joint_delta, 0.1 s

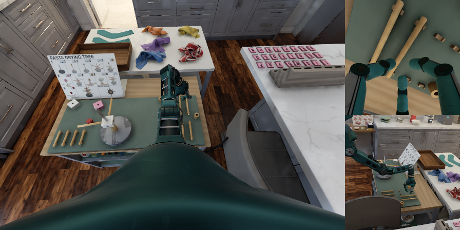R joints 0 46 52 -41 -95 -95, 616 -70 80, 0 -1 -100, -2 100 -1, 29, tips 0 -23 153, 19 11 152, -20 12 152. Torso joints 615. Base. Head -2 60. Camera 97 -2 764, 50 -2 -86, -4 -100 0

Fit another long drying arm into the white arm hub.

R501501464507527522511t500494500i506503500m495503500 B500500500
